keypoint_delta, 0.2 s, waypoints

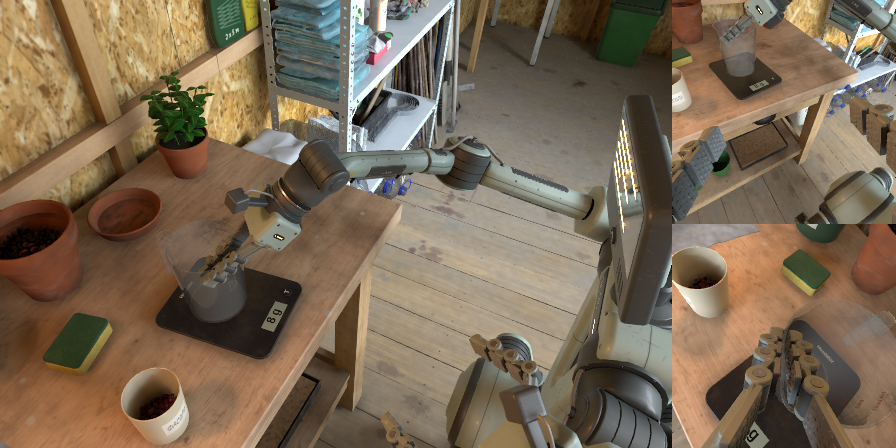R -186 594 497, -70 67 -22, -33 -4 94, 5. L 108 502 270, -43 42 80, 78 -28 56, 116. Camera 749, 0 70 71, 100 -1 0

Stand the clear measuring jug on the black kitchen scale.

R500503500498500505501500495 L500500500
